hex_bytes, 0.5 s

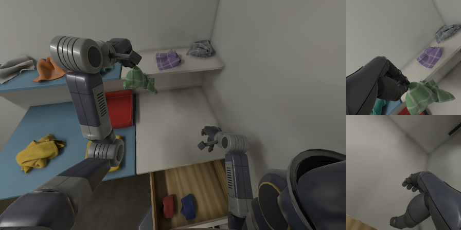R 174 621 306, 0 100 0, -18 0 98, 79, tips 15 0 124, 21 93 125, 4 94 125, -12 94 122, -28 95 107. L -154 271 451, 5 90 44, -10 45 -89, 0, tips 13 -42 123, 21 -46 124, 4 -45 124, -13 -47 122, -28 -49 109. Base. Head -10 52. Camera 1490, 0 79 61, 100 0 0

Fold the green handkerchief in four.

8008008008008008002E5800800800800800800800800800800800800800800800907AB58448B3979AD6FFA800800800800800800800800800800800800800800800800800800800800
